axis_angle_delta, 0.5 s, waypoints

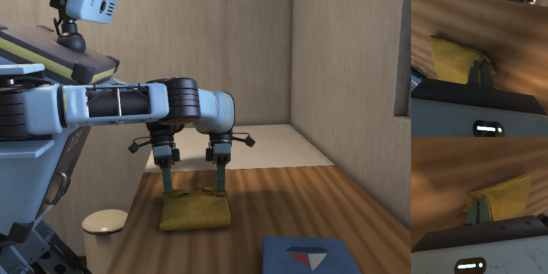R 486 38 845, -5 -39 -92, 2 -92 39, 4. L 336 35 847, 11 -38 -92, 4 93 -37, 6. Base. Camera 426 -1046 1262, 2 97 -24, 100 -3 -3

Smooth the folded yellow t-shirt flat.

right position: 0.0 0.3 -0.3; rotation: -0.89 -0.45 -0.01 0.3; gripper: 2.0
left position: 0.0 0.4 -0.3; rotation: -0.15 -0.95 0.27 0.3; gripper: 2.0
base: 0.0 0.0 0.0
